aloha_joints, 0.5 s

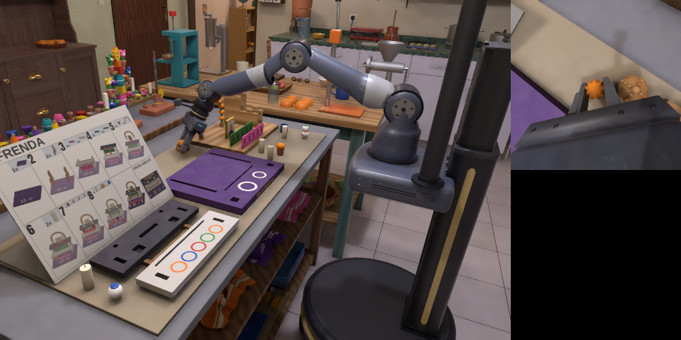R joints -9 76 36 27 49 -57, 769 194 52, 31 39 -87, 79 -62 0, 29. Torso joints 502. Base. Camera -22 1249 595, 38 -82 -44, -90 -44 4
[-0.164, 1.318, 0.624, 0.465, 0.850, -0.990, 0.26, 0.502, 0.000, 0.000, 0.000]

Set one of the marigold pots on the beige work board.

[-0.071, 1.101, 0.978, 0.594, 0.945, -1.502, 0.23, 0.502, 0.000, 0.000, 0.000]
